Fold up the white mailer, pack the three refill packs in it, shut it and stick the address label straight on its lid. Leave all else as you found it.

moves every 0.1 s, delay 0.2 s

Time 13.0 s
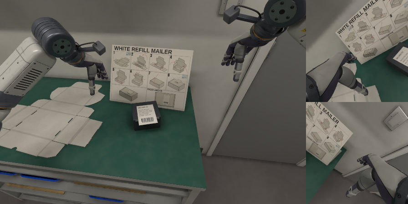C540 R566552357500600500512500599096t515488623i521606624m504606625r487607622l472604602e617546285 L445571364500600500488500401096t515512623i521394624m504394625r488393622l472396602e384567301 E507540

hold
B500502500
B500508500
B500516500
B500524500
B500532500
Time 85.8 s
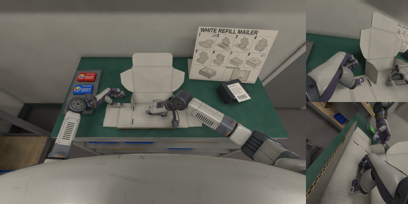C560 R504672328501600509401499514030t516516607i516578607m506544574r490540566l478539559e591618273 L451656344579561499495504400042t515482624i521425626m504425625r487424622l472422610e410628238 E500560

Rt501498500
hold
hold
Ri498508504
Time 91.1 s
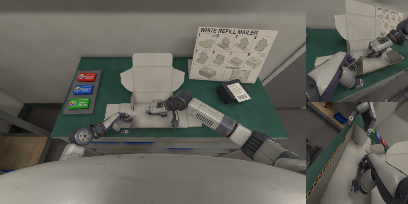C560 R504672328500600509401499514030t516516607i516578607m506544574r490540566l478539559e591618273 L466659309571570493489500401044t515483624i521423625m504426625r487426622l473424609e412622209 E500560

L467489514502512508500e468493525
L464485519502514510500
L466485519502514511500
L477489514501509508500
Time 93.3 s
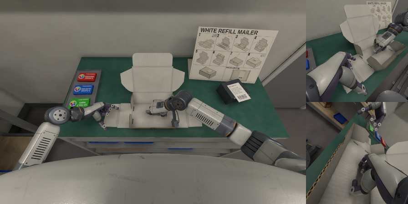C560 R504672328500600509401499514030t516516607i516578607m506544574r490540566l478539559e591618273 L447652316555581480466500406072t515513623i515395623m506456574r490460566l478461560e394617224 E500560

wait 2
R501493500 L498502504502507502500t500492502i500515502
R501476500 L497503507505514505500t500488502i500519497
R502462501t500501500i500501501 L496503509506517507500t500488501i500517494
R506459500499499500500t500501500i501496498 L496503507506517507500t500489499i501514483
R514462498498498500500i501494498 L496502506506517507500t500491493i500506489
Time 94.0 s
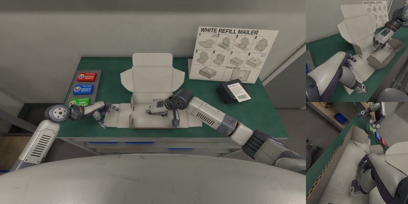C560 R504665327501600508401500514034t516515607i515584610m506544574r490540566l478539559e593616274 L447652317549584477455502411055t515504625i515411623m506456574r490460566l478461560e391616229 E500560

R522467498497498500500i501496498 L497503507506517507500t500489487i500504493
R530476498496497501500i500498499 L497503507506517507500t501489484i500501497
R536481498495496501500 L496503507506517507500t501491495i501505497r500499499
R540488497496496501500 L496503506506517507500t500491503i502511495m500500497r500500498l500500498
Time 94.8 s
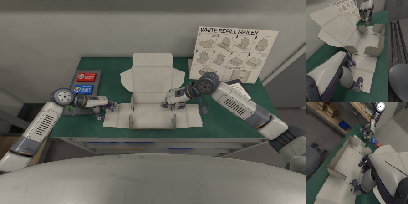C560 R525646326499600501400499507030t516516607i516578608m506544574r490540566l478539559e610605272 L442655322521595476420502440024t516482614i517428606m506456573r490460565l479461559e387613244 E500560

R544508499500497503500 L495510502508517501500
R541512499500498503500 L494511503509517500500
R539517499500498502500 L493513502509517500500
R532524500 L493513501509516500500
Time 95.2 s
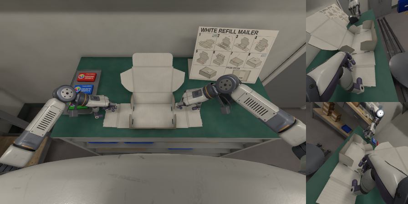C560 R545648325494600500400494502030t516516607i516578608m506544574r490540566l478539559e621597262 L440659324512598484407505464030t516484607i516422607m506456575r490460566l478461560e387612249 E500560

R527530500500499501500 L493513502509516500500
R523535500 L493513502509517500500
R519536500 L494512502509516500500
R511525499 L496507501506510500500
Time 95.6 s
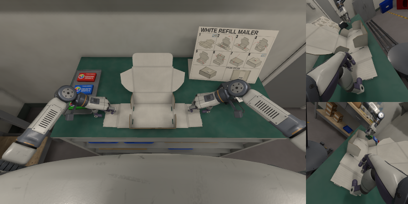C560 R558659325491600500400491500030t516516607i516578608m506544574r490540566l478539559e622597258 L437665325509599494401509488030t516484607i516422607m506456575r490460566l478461560e387612251 E500560

R504511499
hold
hold
hold
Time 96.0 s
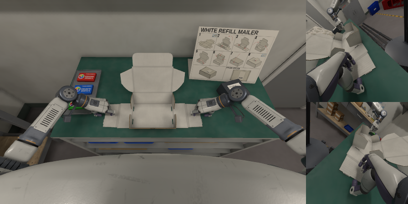C560 R562667325491600500400491500030t516516607i516578608m506544574r490540566l478539559e621599257 L435667325509600500400509500030t516484607i516422607m506456575r490460566l478461560e387612251 E500560

hold
hold
L501499498
hold
hold
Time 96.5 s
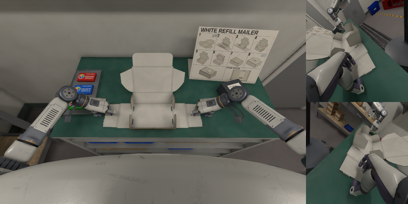C560 R562667325491600500400491500030t516516607i516578608m506544574r490540566l478539559e621599257 L435667325509600500400509500030t516484607i516422607m506456575r490460566l478461560e387612251 E500560

hold
R499507501 L500508500
R497513501499499500500 L501514500
R496515501 L502515500
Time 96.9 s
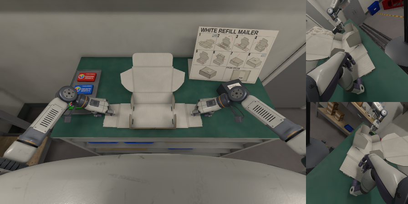C560 R562667325491600500400491500030t516516607i516578608m506544574r490540566l478539559e621599257 L436667325509600500400509500030t516484607i516422607m506456575r490460566l478461560e387612251 E500560

R497511501 L502511500
R499507500 L501506500
R499503499 L502504499
R494503500 L507504500
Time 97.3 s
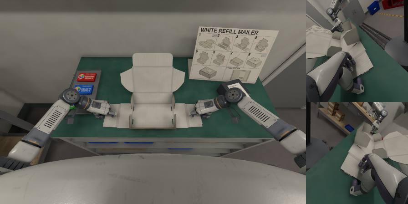C560 R561672325491600499400491500030t516516607i516578608m506544574r490540566l478539559e619602258 L436672325509600500400509500030t516484607i516422607m506456575r490460566l478461560e389614251 E500560

R490503500 L511504500
R491503500 L510504500t500499500
R495502499500500501500t500499500 L505503500
R497497499500500505500 L503498500499501495500
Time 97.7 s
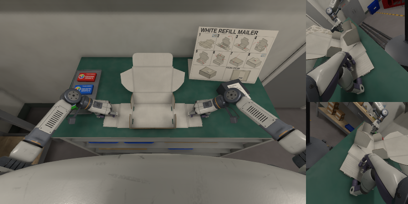C560 R559672326492600500400492500030t516516607i516578608m506544574r490540566l478539559e618602259 L438672325508600501400508500030t516484607i516422607m506456575r490460566l478461560e390614252 E500560

R497492500500500510500 L503492499499501489500
R497485500500500515500 L504485499500500485500
R495479499500500518500t500502499 L505479499500500482500t499498499
R492476499500500520500 L508476499500500481500t499497498
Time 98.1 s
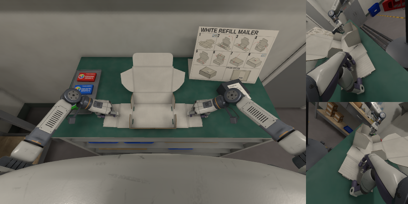C560 R558670325484599500401484500032t516514608i516578608m506544574r490540566l478539559e618603256 L439670325517599500401517500031t517485608i516422607m506456575r490460566l478461560e390614250 E500560

R488475499499500520500t500505498 L512476499499500481500
R482476499499499515500 L517477499499500485500
R478478500 L522478500t499497498
R470484499500499497500t499504499 L529484500500501502500t499497498
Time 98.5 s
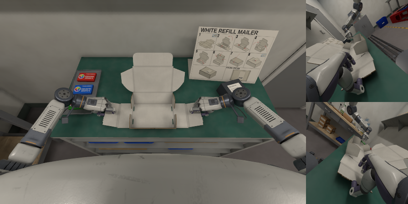C560 R556661326462593500407462500032t516513608i516578608m506544574r490540566l478539559e618604255 L441661325537593500407537500031t516485607i516422607m506456575r490460566l478461560e390615250 E500560

R465491499500500489500e501495512 L534491500500501511500t499498499
R463495500500500484500 L536495500500500516500
R465495501500500483500 L535495500500500518500
R465494500500500484500t500500499 L535494500500500517500t500501500
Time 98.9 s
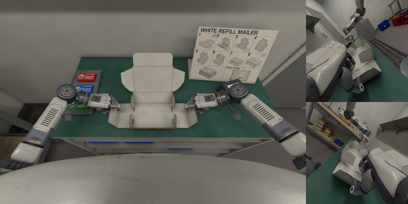C560 R546654325464593499407464499028t516518606i516578608m506544574r490540566l478539559e618603257 L451654325536593500407536501027t515482606i516422607m506456575r490460566l478461560e391616251 E500560

R468495500501501486500 L532495500500500514500
R479496500501501491500t500499500 L521496500500499508500t500501500
R492497500 L506497500501500502500
R502493499500500501500 L486493499500500493500e494499490
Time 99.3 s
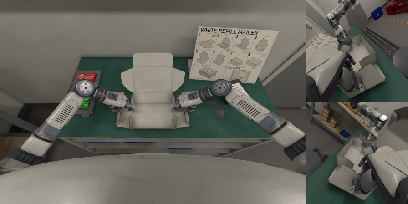C560 R533652325487599500401487500028t516518606i516578608m506544574r490540566l478539559e615603266 L464652325513599500401513500029t515483606i516422607m506456575r490460566l478461560e394616259 E500560

R506488499t500499500 L471487499500500486500t501501500
R505485500 L459485500500500484500
R501483500 L454487501500500485500
R498483500500500497500 L450490501500500486500
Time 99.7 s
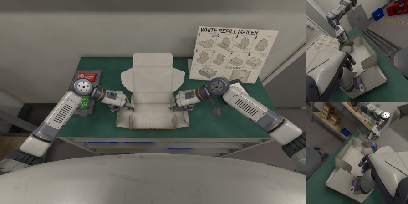C560 R532649325489599500401489500030t516516607i516578608m506544574r490540566l478539559e615602267 L461649325520598500402520500029t515483607i516422607m506456575r490460566l478461560e392616256 E500560

R497484500499500495500 L452493500500500488500
R497490501 L468496500500500493500
R499496500 L487498500
hold
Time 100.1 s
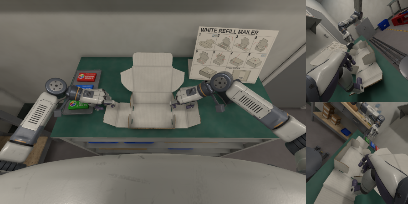C560 R532642325492600500400492500030t516516607i516578608m506544574r490540566l478539559e616600270 L441644325540592501408540500030t516484607i516422607m506456575r490460566l478461560e385611249 E500560

hold
L501501500500500500500
hold
hold
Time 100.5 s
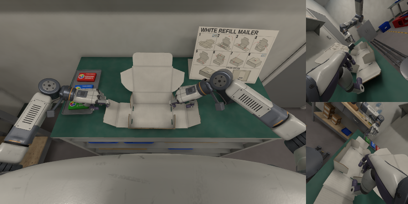C560 R532641325493600499400493500030t516516607i516578608m506544574r490540566l478539559e615599270 L439643325541591500409541500030t516484607i516422607m506456575r490460566l478461560e385611249 E500560

hold
Li500500501
Lt500502504i500497506m500500504r500500501
Lt503509512i500488514m499499520r499501514l501501504
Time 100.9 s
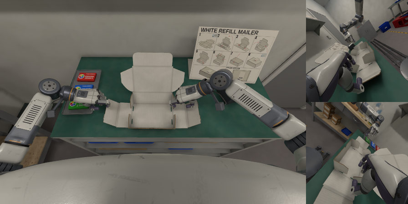C560 R532641325493600499400493500030t516516607i516578608m506544574r490540566l478539559e616599270 L439644325541591500409541500030t516484607i516422607m506456575r490460566l478461560e385611249 E500560

Lt499518516i502478516m498478541r498489539l501500525
Lt499523512i504477510m498445545r497454554l497477546
Lt499519505i505486503m499446530r498436541l492442540
Lm500462510r499451518l492437518
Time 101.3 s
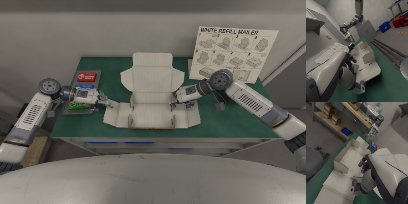C560 R532641325493600499400493500030t516516607i516578608m506544574r490540566l478539559e616599270 L439644325541591500409541500068t516501623i517400625m504437616r489451605l479461586e385611249 E500560

Lt499505499i502499500m500481500r500477501l496460499
Lr500488498l500483493
Ll500493497
Ll500497498
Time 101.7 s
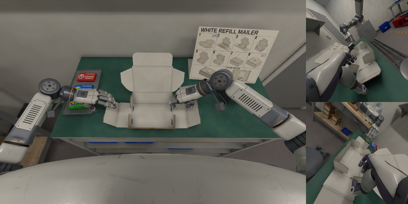C560 R532641325493600499400493500030t516516607i516578608m506544574r490540566l478539559e616599270 L439644325541591500409541500096t516512623i521394624m504397626r487401623l472401605e385611249 E500560

R496501501500500499500 L499500500499499500500t500489502i500505502m500506500r500505499l500502502
R478505502500504497500 L497500501496493502500i500512501m500512500r500512500l501508504
R459510503501508496500 L495500501494487503500m500512500
R449516503502510496500 L494499501492484504500t500495500i500509500m500505500r500505500
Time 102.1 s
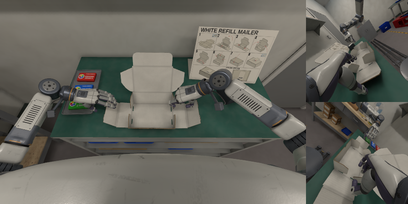C560 R529642326495600499400495502030t516516607i516578608m506544574r490540566l478539559e613601272 L439644325540592500408540496090t515505624i521400626m504399625r487400622l472399604e384611249 E500560

R452521504503509496500 L494499500492483504500t500496500m500505500r500504500l500504502
R461531502504506496500 L494499501492482504500i500502500
R468539501505503498500 L495500501492482504500i500501500m500501500r500503500
R478547500505502499500 L495499501492483504500t500493501i500504500m500502500
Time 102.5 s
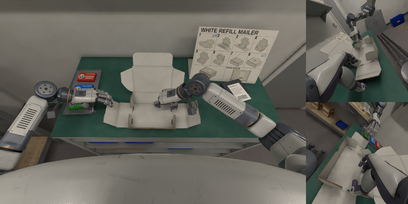C560 R510651327500600503401500514030t516516607i516578608m506544574r490540566l478539559e600610277 L437644325535594498410533470076t516499625i521409626m504408625r487407622l472406607e382609243 E500560

R485547500505501499500 L495499501492483504500t500498500i500501500m500501500
R493532499 L495500501492483504500t500493500i500503500m500503500
L495500501492483504500t499503499i500498500m500500499
L494500501493483504500m500499500
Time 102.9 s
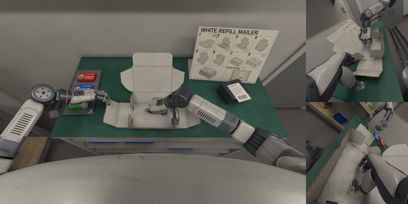C560 R503667327502600508401501515030t516516607i516578608m506544574r490540566l478539559e593615275 L434643326531595495418524449070t516495625i521411626m504409625r487408622l472407608e380607240 E500560

R501500500 L494501501493483502500m500499500
L494502501494482500500t500502500
L494504500495483498500
L495506500496483496500
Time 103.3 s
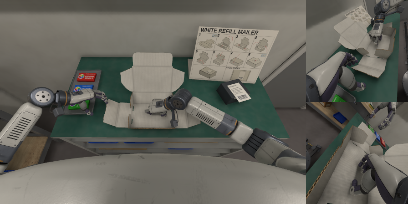C560 R503668327502600509401501515030t516516607i516578608m506544574r490540566l478539559e592616274 L431644326529595492434514426074t515498624i521409626m504409625r487408622l472407608e378605235 E500560

L495507500497483494500
L495508500499483493500
L495509499500483492500
L496510499501483491500e519513476
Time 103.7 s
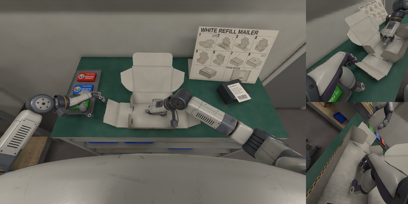C560 R503668327502600509401501515030t516516607i516578608m506544574r490540566l478539559e592616274 L430646326537593496455515412074t515498624i521409626m504409625r487408622l472407608e381607228 E500560

L496510499501483490500
L496510499500483490500
L495510499500483491500
L495510499500483491500
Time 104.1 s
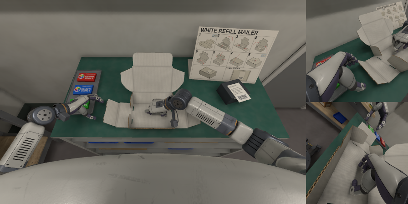C560 R503669327502600509401501515030t516516607i516578608m506544574r490540566l478539559e592616274 L428650326550587507480520404074t515498624i521409626m504409625r487408622l472407608e389612219 E500560

L495510498500483491500
L496510498500483490500
L497510498500484491500
L498506499501490494500
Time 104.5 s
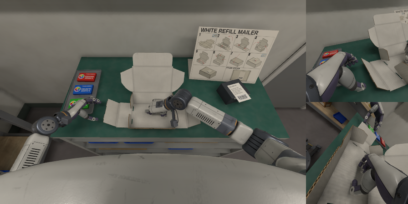C560 R503669327502600509401501515030t516516607i516578608m506544574r490540566l478539559e592616274 L427653326556580519503520402074t515498624i521409626m504409625r487408622l472407608e395615213 E500560

L499503500500496498500
hold
hold
hold
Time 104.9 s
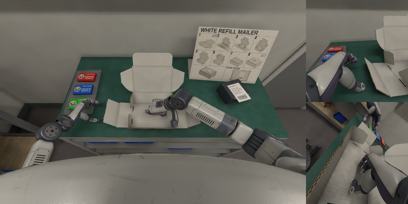C560 R503669327502600509401501515030t516516607i516578608m506544574r490540566l478539559e592616274 L426656326559576526517520403074t515498624i521409626m504409625r487408622l472407608e402617209 E500560

L500499500
hold
R499500500 L500499500
L500499500
hold
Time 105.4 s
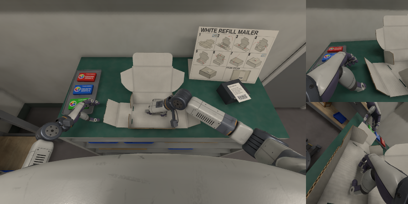C560 R503669327502600509401501515030t516516607i516578608m506544574r490540566l478539559e592616274 L426655326559576526516520403074t515498624i521409626m504409625r487408622l472407608e402617209 E500560

hold
hold
R500506500500500501500 L506509500500500498500
R501512500 L512517501500501496500
R501514500 L515522501500501495500
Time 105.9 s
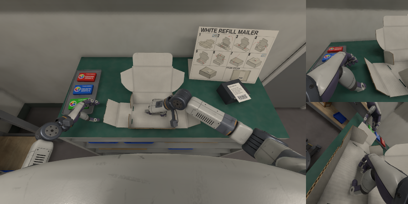C560 R503669327502600509401501515030t516516607i516578608m506544574r490540566l478539559e592616274 L426655326559576526516520403074t515498624i521409626m504409625r487408622l472407608e402617209 E500560

R500511500 L515521500501502495500
R501509500 L519516500504504495500
L523509500507506495500
L522503500511505496500
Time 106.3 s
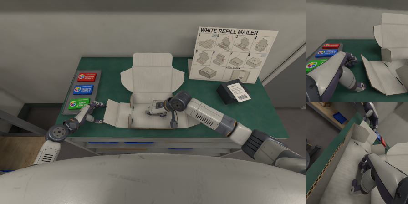C560 R503672328501600509401499515030t516516607i516577607m506544574r490540566l478539559e592617274 L432663327565572525515520403074t515498624i521409626m504409625r487408622l472407608e405620212 E500560

L517499498514502498500
L513497497517499499500
L511496496519497499500e545510489
L512496496519496499500e544508491
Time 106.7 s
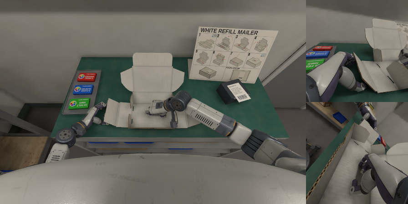C560 R503672328501600509401500515029t516516607i516578607m506544574r490540566l478539559e592617274 L441664326570564533512535407074t515498624i521409626m504409625r487408622l472407608e417624209 E500560

Ri500501502 L513496497518495500500t500495500i500504500m500505500r500504500l500503501e539505493
Rt500499501 L515493498516495501500e533502493
L517490499513496503500m500505500r500504500l500507501e524500493
L517489500511502505500t500496500i501504500m500504500r500505500e504499497
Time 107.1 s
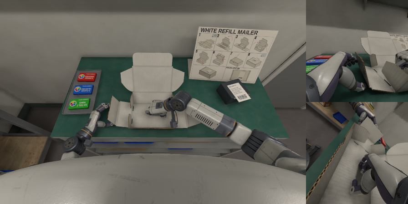C560 R503672328501600509401500515029t516516607i516578607m506544574r490540566l478539559e592617274 L445661325568553550517555418073t515497624i520409626m504409625r487409622l472407608e430626207 E500560

L515490502510508507500t500496500i501504500e485500503
L513491503510513509500e469499509
Ri499502501 L512492503509514509500t501499500i501500500r500504500l500503500e467500512
L511492503508515509500t501494500i500502500m500501500e470500515
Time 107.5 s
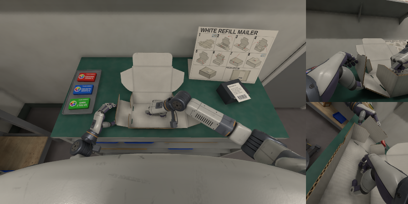C560 R503672328501600509401499515030t516516607i516577607m506544574r490540566l478539559e592617274 L452656325566548558509571430062t514492624i521414625m504416625r488415622l473414609e430626207 E500560

Ri499503502 L512492504506516508500t501487499i500507500m500504499r500500499l500499500
L513492504504517508500t501485499i500508500m500505499r500503500l500502500
L515493504501518508500i500508500m500505500r500504500l500503500
L517492504499517507500t501493499i500506499m500505500r500508500l500508500
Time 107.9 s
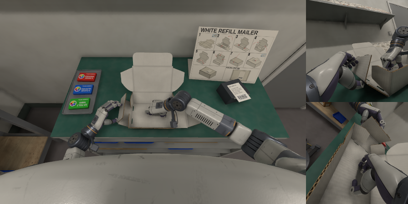C560 R503672328501600509401500515030t516516607i516577607m506544574r490540566l478539559e592617274 L457653325571551548486578439053t514485624i521417625m504418625r488418621l472415609e418626213 E500560

L519492504498514506500t501497500m500505501r500507500l500507500
Ri499503502 L523492503498508504500t501499500i500503500m500504500r500506500l500506500
L524493502t501500500r500504500l500504500
Rt500499500i499504502 L517496501t501507501i500495501m500493500r500490500l500490500
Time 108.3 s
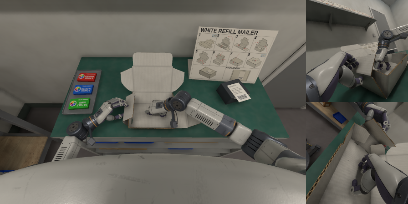C560 R503672328501600509401500515030t516516607i516577607m506544574r490540566l478539559e592617274 L464650326575558532466575443040t515479624i521423625m504424625r488426621l472424609e409625221 E500560

L506499501t501507500i500496500m500494500r500491500l500492500
L490504501t502510500i500494500m500492500r500490500l500491500
L483506501t503509500l500496500e494498500
L487505502t502507500e495498501
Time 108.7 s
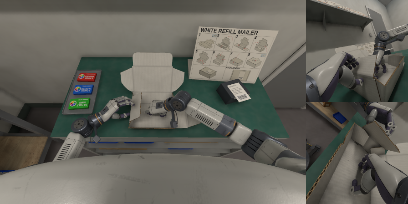C560 R503672328501600509401499515030t516516607i516577607m506544574r490540566l478539559e592617274 L469648326574559531464574443050t513485624i521420625m504420625r488419622l472417609e410625221 E500560

Lt500501500i500499500
Ri499505502 L500501502500500500500t500498500
Rt500499500 Li501499500
R500501501500500500500t500499500 Lt500498500
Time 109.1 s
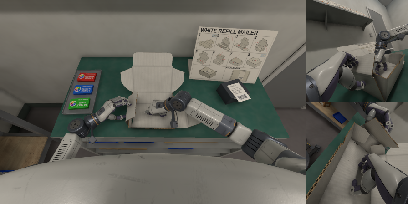C560 R503672328501600509401499515030t516516607i516577607m506544574r490540566l478539559e592617274 L465650326575559531465574443060t515492624i521417625m504417625r487417622l472414609e409625221 E500560

hold
hold
Rt500501500
hold
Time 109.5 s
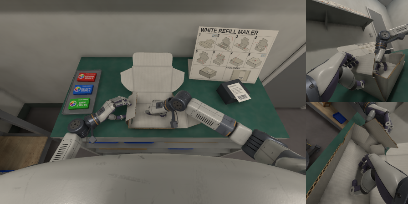C560 R503671328500600509401499515031t516515607i516580608m506544574r490540566l478539559e592617273 L465650325575559531465574443059t515490624i522416625m504417625r487417622l472414609e409625221 E500560

R500503500i500502501 L499501500i500501500
R501508500499500499500i500501501 L497503500i499501500
R502511499499500498500 L493505500500499500500
R502511498i499501501 L486507499500496499500
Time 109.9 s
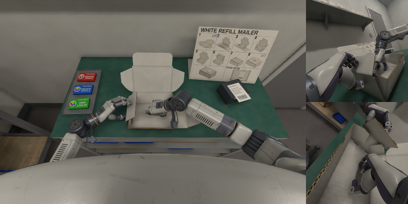C560 R503671328500600510401499515030t516516607i516580608m506544574r490540566l478539559e592617274 L465650325575559531465574443059t515490624i522416625m504417625r487417622l472414609e409625221 E500560

R502511499t500499500 L481509500501493497500
Ri500500502 L480508499502488496500i500502500
L481506499502485495500
Ri500499502 L482504498502484495500
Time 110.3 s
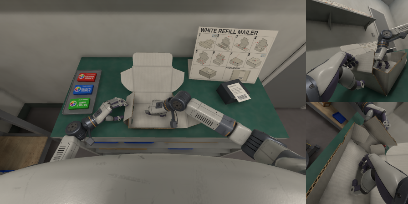C560 R503672328501600510401499515030t516517607i516580607m506544574r490540566l478539559e592617274 L459652325574557537470576442059t515490624i521416625m504417625r487417622l472414609e413625217 E500560

Rt501499500 L482504498502483495500
L482504498502483495500
R503504498i500499502 L484504499502485496500i500499500
R503484499 L490503500501491497500
